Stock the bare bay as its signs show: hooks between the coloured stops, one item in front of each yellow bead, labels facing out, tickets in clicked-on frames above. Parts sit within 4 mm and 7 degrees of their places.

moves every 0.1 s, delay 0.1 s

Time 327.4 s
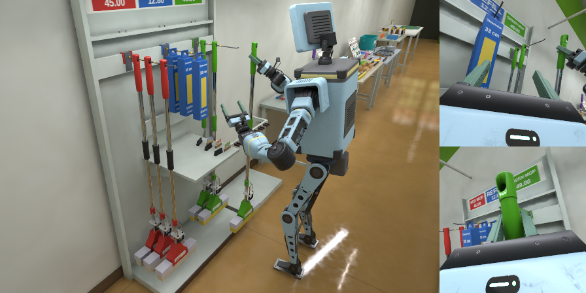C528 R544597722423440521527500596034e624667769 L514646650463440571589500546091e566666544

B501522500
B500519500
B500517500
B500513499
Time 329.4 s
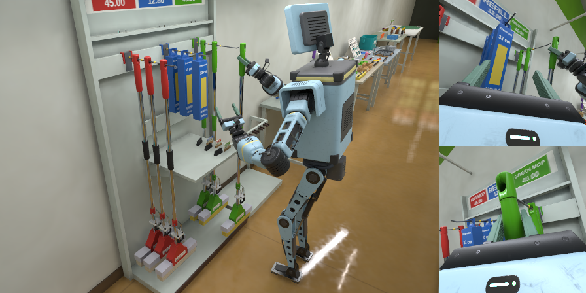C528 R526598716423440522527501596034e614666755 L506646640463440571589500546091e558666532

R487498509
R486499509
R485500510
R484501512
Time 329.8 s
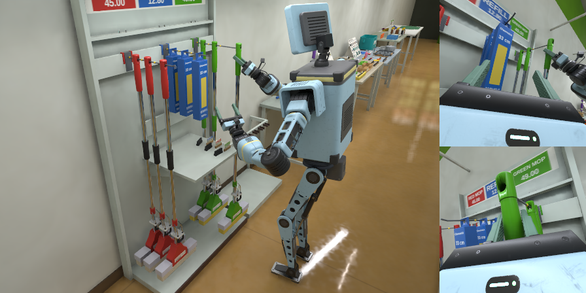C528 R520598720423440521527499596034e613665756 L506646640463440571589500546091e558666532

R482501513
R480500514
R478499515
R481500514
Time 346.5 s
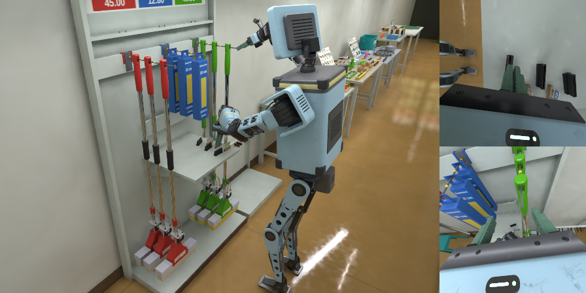C528 R528586710425553540546500589076e610594743 L496726683474593472427500569011e526672623

L503498501500497500500
L501499501
hold
hold
hold
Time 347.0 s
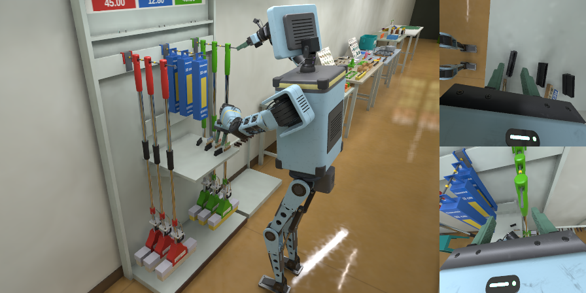C528 R528586710425553539546500589076e610594743 L498725683476593471423500564036e527671624

L498504498
L497509496
L496513494
L496516494500501499500
L497516497
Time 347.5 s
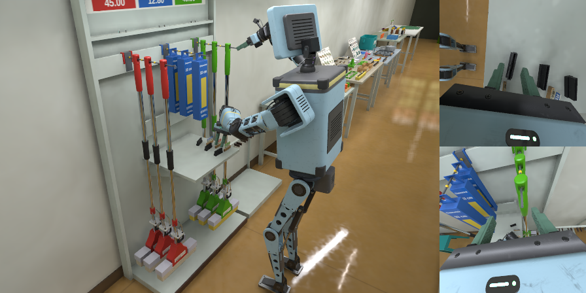C528 R528586710425553539546500589076e610594743 L497729682476593471423500564036e527672623

L499515499500500500500
L500511501
L500507500500500500497
L500504500
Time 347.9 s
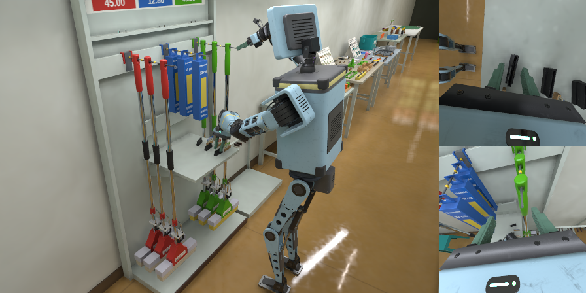C528 R528586710425553539546500589076e610594743 L496735681476593471423501564036e529673623

L501502500500500500497
hold
L500500501500500500497
hold
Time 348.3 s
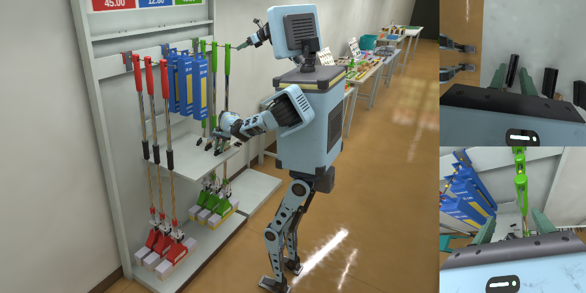C528 R528586710425553539546500589076e610594743 L497736681476593471423500564031e529673624

L500500500500500500497
hold
L500500500500500500497
L500500500
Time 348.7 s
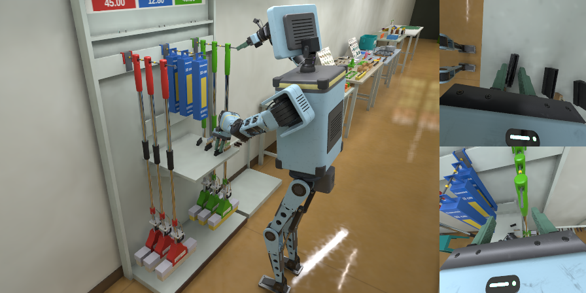C528 R528586710425553539546500589076e610594743 L497736681476593471423500564025e529673624

L500500500500500500497
hold
L500500500500500500497
hold
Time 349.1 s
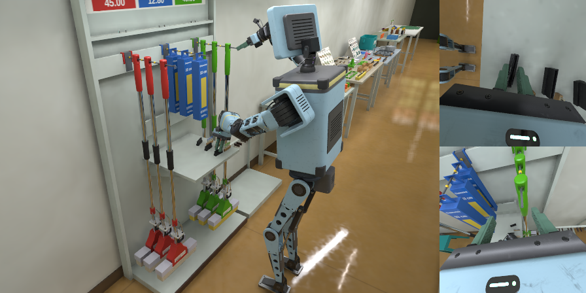C528 R528586710425553539546500589076e610594743 L497736681476593471423500564019e529673624

L500500500500500500497
hold
L500500500500500500497
hold
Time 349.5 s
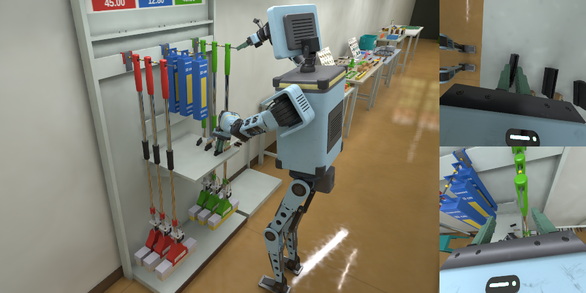C528 R528586710425553539546500589076e610594743 L497736681476593471423500564013e529673624

L500500500500500500497
hold
L500499500
L500495500
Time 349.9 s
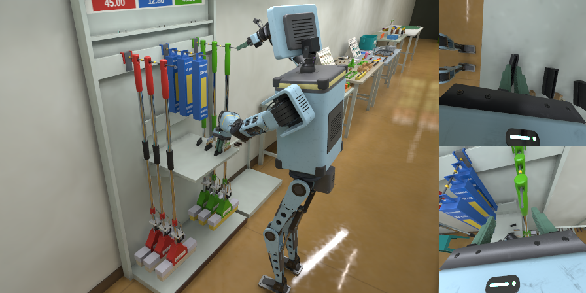C528 R528586710425553539546500589076e610594743 L497736681476593471423500564008e529673624

L500490500
L499483500500501500500
L497480501501503500500
L494482502501506499500
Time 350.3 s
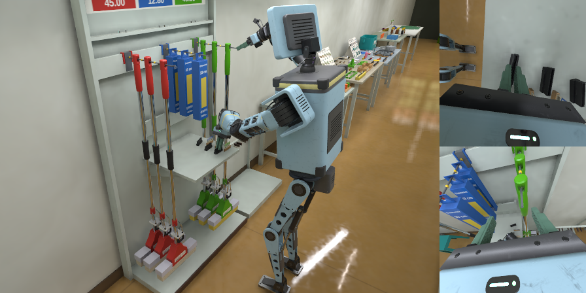C528 R528586710425553539546500589076e610594743 L497732681476593471424500565008e528673623

L491489501501509499500
L488501497500512500500
L487512493499513501500
L488516492499511501500
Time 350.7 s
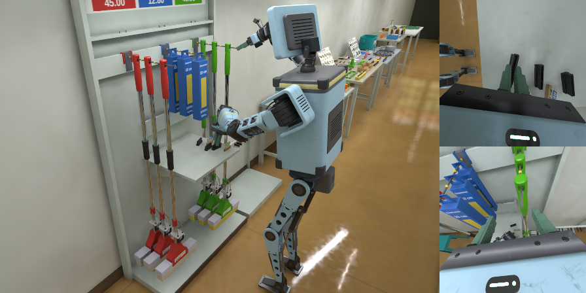C528 R528586710425553539546500589076e610594743 L493727681473593476433500574008e524673620

L491516494500508501500
L496514497
L499511499
L500507500
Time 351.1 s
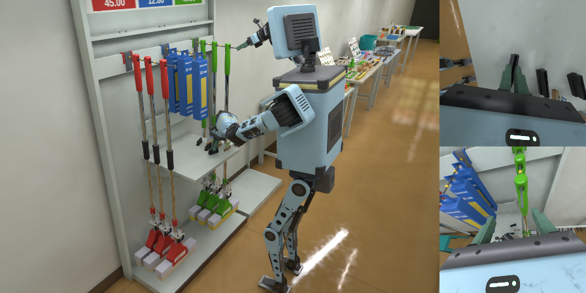C528 R528586710425553539546500589076e610594743 L489733679470593478442500582008e523676616

L500504500
L500502500
hold
hold
L500501500500500500526
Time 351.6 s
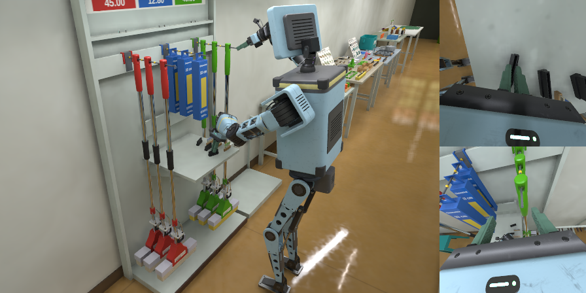C528 R528586710425553539546500589076e610594743 L489736679470593478442500582008e523676616

hold
hold
hold
L500498500
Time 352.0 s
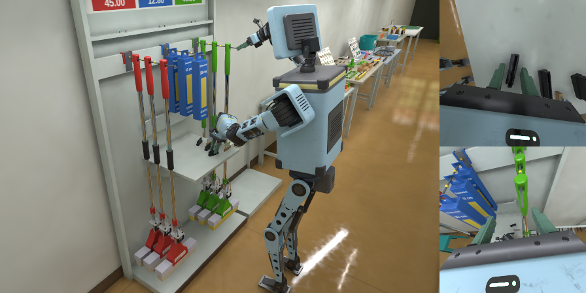C528 R528586710425553539546500589076e610594743 L489736679470593478442500582034e523676616

L500493500
L500488500
L500482500500501501500
L500479500500503502540
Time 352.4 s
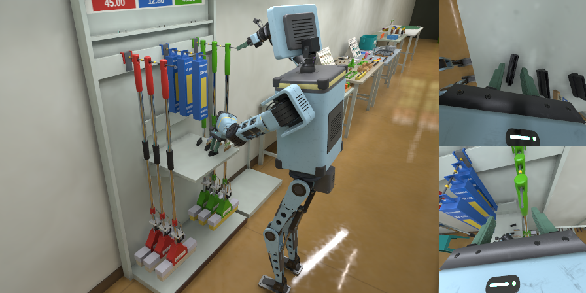C528 R528586710425553539546500589076e610594743 L489734679469593479442500582034e523676616

L502483499500507504540
L503491498500511507532
L504498499500513509500
L504501499501514510500
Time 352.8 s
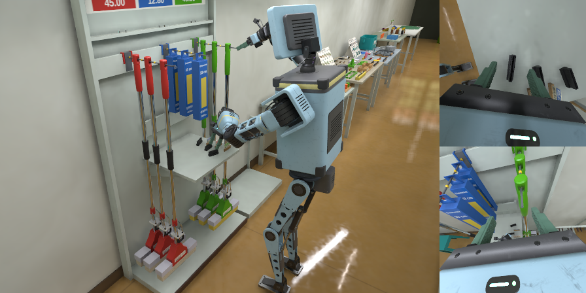C528 R528586710425553539546500589076e610594743 L490727678462591482451496587073e520677612

L504501499501515510500
L505502499501516510500
L505501500501515510500e492503485
L505501499500515510500
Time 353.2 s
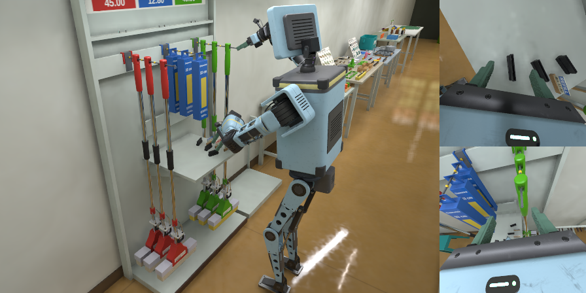C528 R528586710425553539546500589076e610594743 L492727678446584494473489596076e518680605

L505500500500515510500
L505501500501515510500
L505501500501515510500
L505501500501516510500
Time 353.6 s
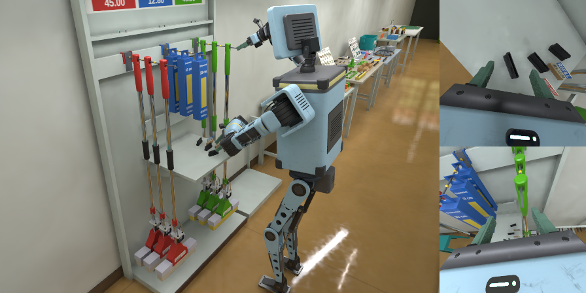C528 R528586710425553539546500589076e610594743 L494727678434574508497486599076e515681599

L504500500501516510500
L501500500501516509500
L497500501501516507500
L495500501501517507500
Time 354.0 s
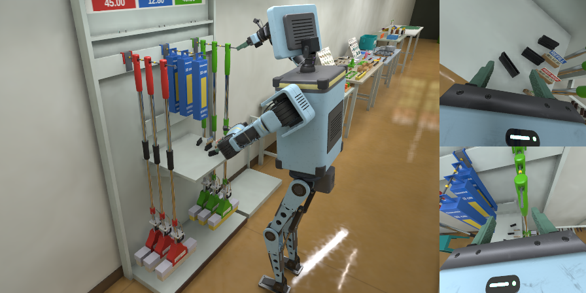C528 R528586710425553539546500589076e610594743 L496727678428565524520487597076e512681592

L495500501501517507500
L495500501500517507500
L494499501500517506500
L494499501501517506500
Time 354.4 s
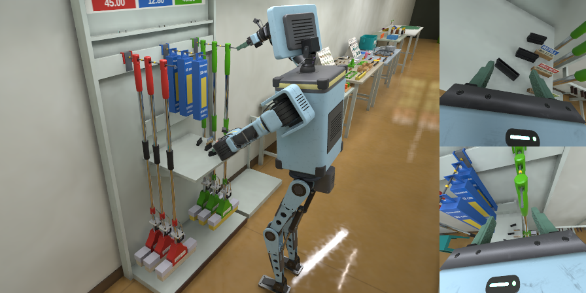C528 R528586710425553539546500589076e610594743 L494727678431556545549490587076e506679584

L495500501501517507500
L495500501501517507500
L495499501501517506500
L496499500501515505500
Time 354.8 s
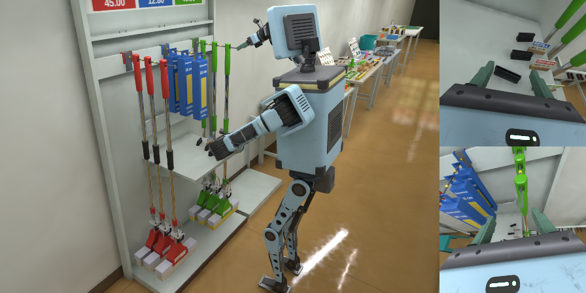C528 R528586710425553539546500589076e610594743 L491727679439549562570496571076e502675576

L498500500500511504500
L499500500500507503500
L498500500
hold
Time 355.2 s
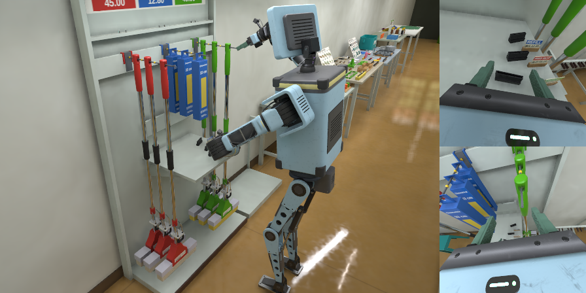C528 R528586710425553539546500589076e610594743 L490727679448546572581500558076e499672571

hold
L500500500500500500500
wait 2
L499504503
L497509505
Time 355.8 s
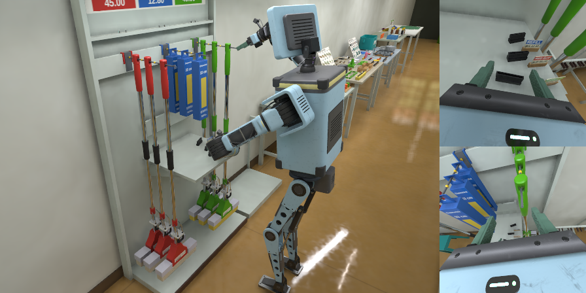C528 R528586710425553539546500589076e610594743 L490727679449545573582500558076e499672571

L496513506
L495516506
L497517504
L499516501
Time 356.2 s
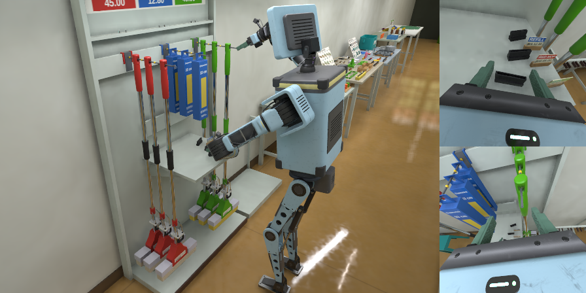C528 R528586710425553539546500589076e610594743 L488732681449545573582500558076e501674574

L500512500
L501508500500500500460
L501504500500500500460
L500502500500500500460
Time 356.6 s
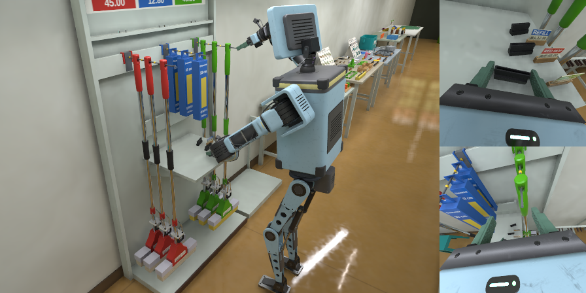C528 R528586710425553539546500589076e610594743 L488738682449545573582500558068e503677575

L499502499500500500490
L499502499500500499490
L499502499500500499490
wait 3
R503501500500501502500 L500498499
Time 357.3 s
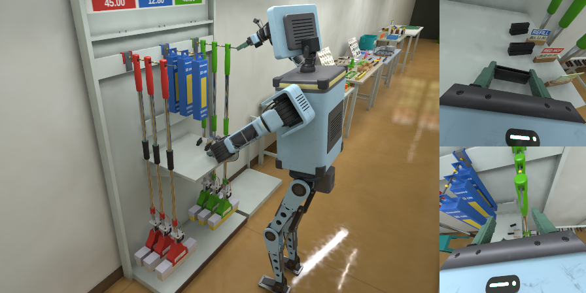C528 R529586710425553539546500589076e610594743 L488738682449545573582500557067e504677575

R506505500500502504500 L499493499
R506516500500502505500 L499483500500500501500
R502528499500502505500 L498475499500499502500e490485498
R496541498499502503500 L494470495500498505500
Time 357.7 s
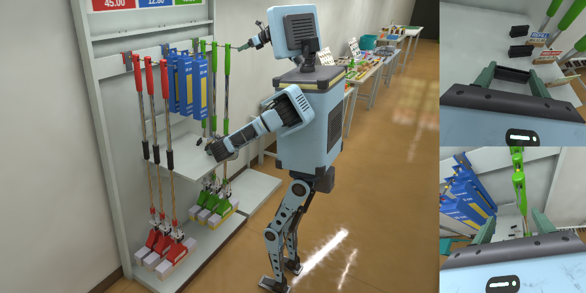C528 R530589710423549541548502588076e612596745 L488734681449545573582500557067e502675574

R490549497 L488465491500496508500
R488552497 L484462487501495511500
R489552498499501500500 L483458485501495512500
R489551498498501500500 L491456486501497506500
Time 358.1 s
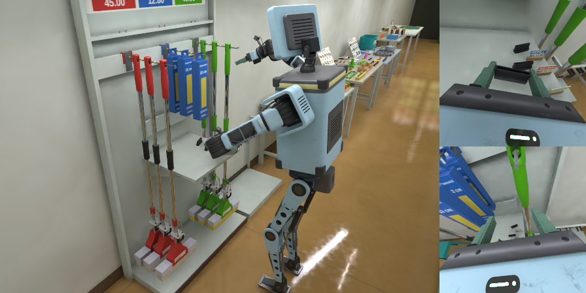C528 R527609709423547542550504587076e611606747 L483719678440538570578509562067e498669571

R488552497 L500454488502500498500
R488552497499500500500 L508453489502502492500
R489552497499500500500 L513453490501504488500
R489552497499501499500 L514452491501504487500e488465483
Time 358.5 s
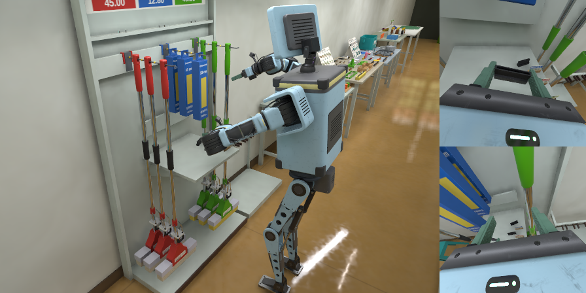C528 R522631708423548542550506586076e607619748 L483699672439537570577507563067e493660563

R489551497 L513451492501504488500
R488552498499500500500 L509450492500503491500
R488552497498500500500 L505449492499501495500
R489553497 L503448492499500498500
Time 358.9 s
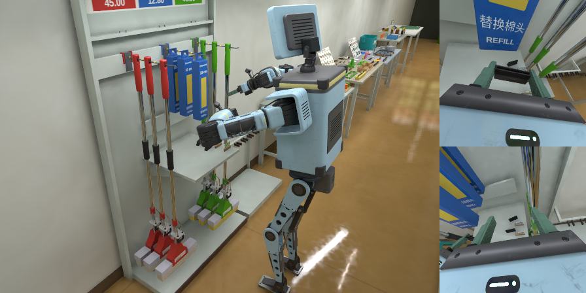C528 R517654707423549542551507586076e604631747 L488678668450546574581493559067e489645556

R489552498499501500500 L501448491499500499500
R487551498498501499500e493523492 L501448492498500499500
R485550497498500497500 L501448492
R480547498497499493500 L501449492498500499500
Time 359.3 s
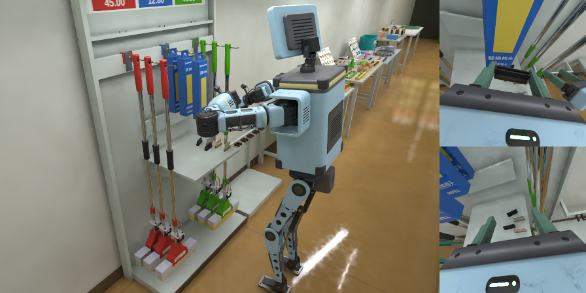C528 R512677705424551541552509585076e601643744 L489655665451548573580492559067e487631553

R475546498496499488500 L500448492
R471543499495498486500 L500447492499499500500
R470543498494498485500 L501449491499499500500
R470542498494498485500 L502448492498500500500
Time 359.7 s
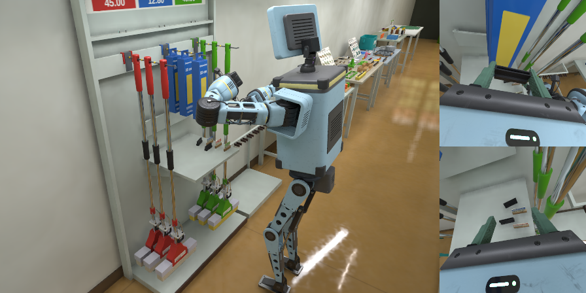C528 R502697705432564537552506585076e594649738 L489632661451550572580493560067e488618552

R472540496494498485500 L501448492498500499500e506470499
R476539494493499484500 L501448492e507471499
R480536491492499484500 L501448492499500500500
R483532490492499485500 L501449492498500500500
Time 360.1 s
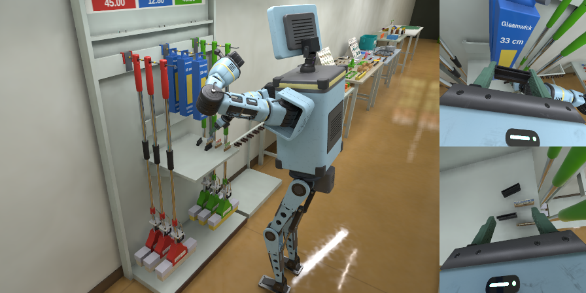C528 R490715703449581529551501586076e582653726 L490609657452552570580493560067e490605551

R486528490493500487500 L501448492
R490520493495500490500 L499448492499498500500
R495511496497500494500 L497449493499497500500
R498503499 L492449494499495501500
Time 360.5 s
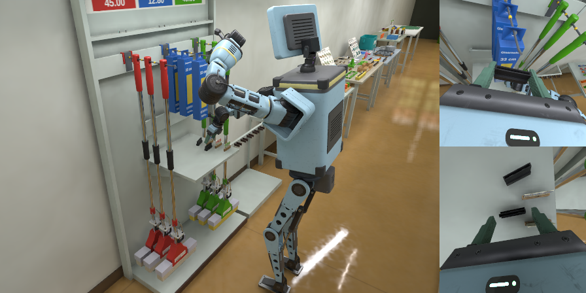C528 R484728699466592520550500586076e573656712 L490586654451554569579494561067e493595554

L486449495499492502500e513471512
L482450495500490503500
L480450495500489504500
L480451495500489504500
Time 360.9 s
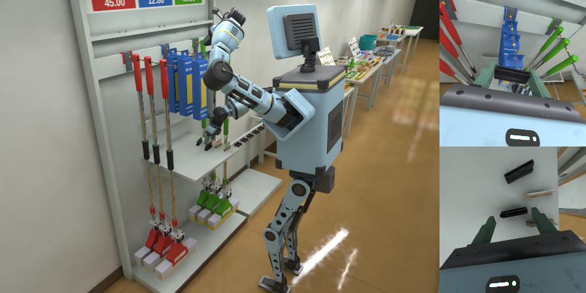C528 R483729698468593519551500586076e572656710 L484564651443554562572496569067e499583559

L482455496501489504500
L486466497501492503500
L491479498500495502500
L495490499
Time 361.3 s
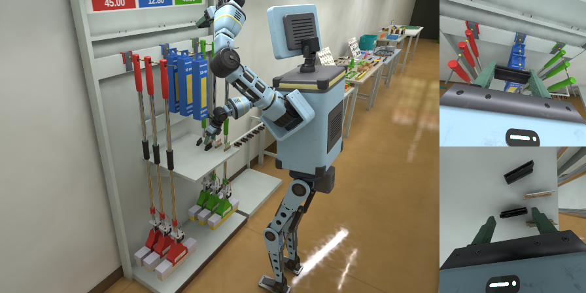C528 R483728699468593519551500586076e572656710 L477545649432551553562499579067e506573567

L498496499
hold
hold
hold
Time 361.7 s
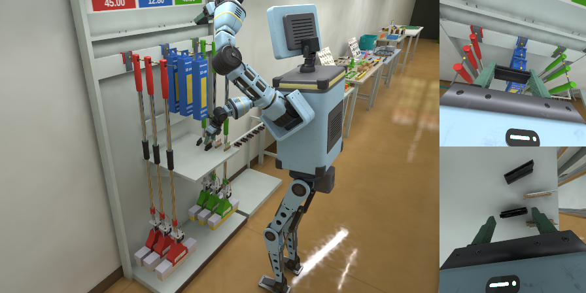C528 R483728699468593519551500586076e572656710 L476543649431550552560500580067e507571568

R499505501499500500500
R497510502
R497515501
R497517501500501500500
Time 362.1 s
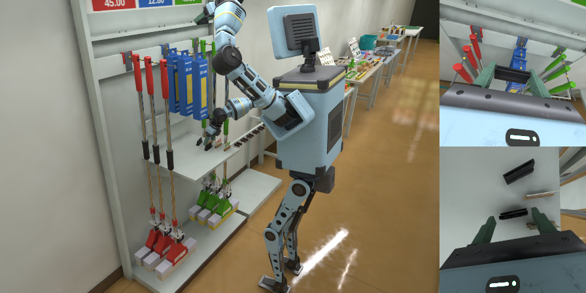C528 R482731699468593518551500586076e572657709 L476543649431550552560500580067e507571568

R498517500
R499515500
R500511500
R500507501500500500497
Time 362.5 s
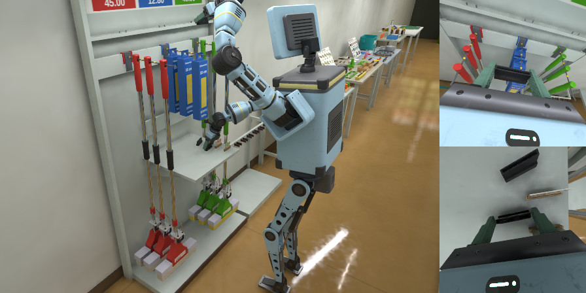C528 R482738699468593519551500586076e571661704 L476543649431550552560500580067e507571568

R500504500
R500502499500500500497
hold
R500500500500500500497
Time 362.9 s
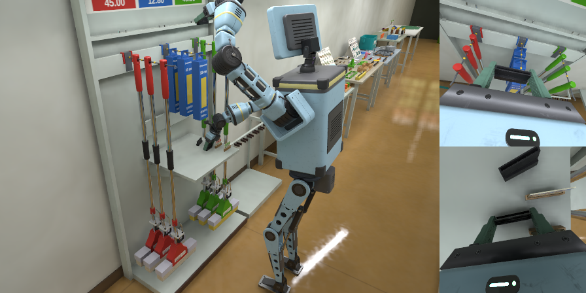C528 R482740699468593519551500586070e570662703 L476543649431550552560500580067e507571568

hold
R501500500500500500497
hold
hold
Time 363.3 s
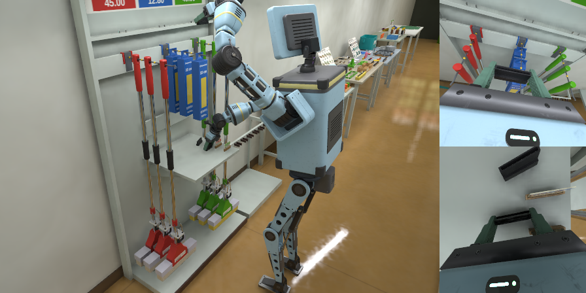C528 R482740699468593519551500586068e571662703 L476543649431550552560500580067e507571568

R500496500
R500490500
R499480499499500501500
R499472497498500502500
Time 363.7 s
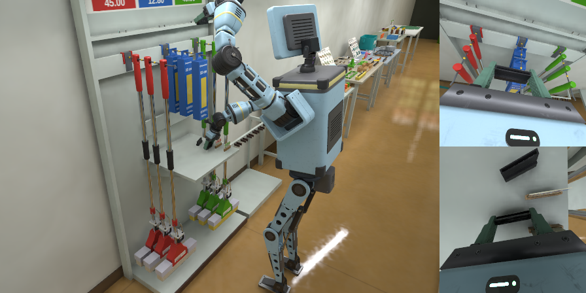C528 R482737699468593519551501586068e571661704 L476543649431550552560500580067e507571568

R498465491495500503500
R498464485492500504500e505485519
R501476480494501504500
R506494476498502502500
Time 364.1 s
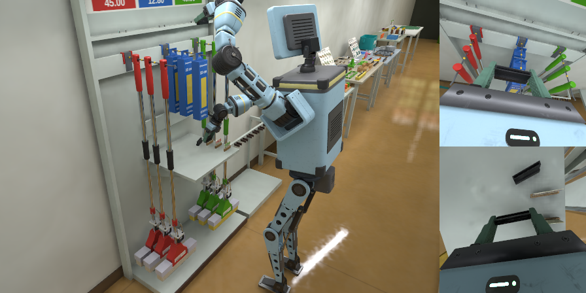C528 R481722695463592511551510585068e573655712 L476543649431550552560500580067e507571568

R512518474502503498500
R515531474505504496500
R514533478506503495500
R511528483506502496500
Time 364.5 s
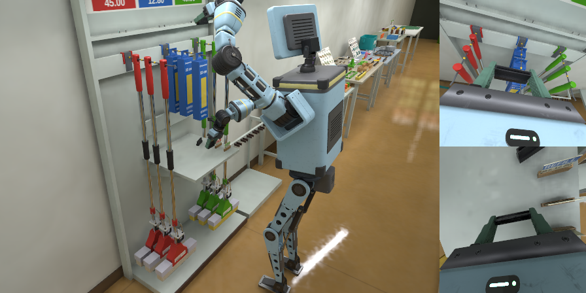C528 R487730683466593517555505583068e572658709 L476543649431550552560500580067e507571568

R507521490
R503515496501501499500
R501510500 L500500501
R500506500
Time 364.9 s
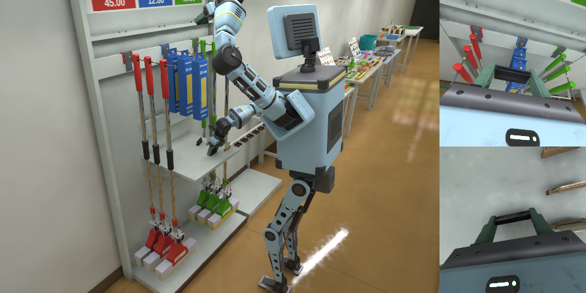C528 R489739680469593521557500582068e571663702 L476543649431550552560500580067e507571568

hold
R500501500
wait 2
R500501500500500500512
hold
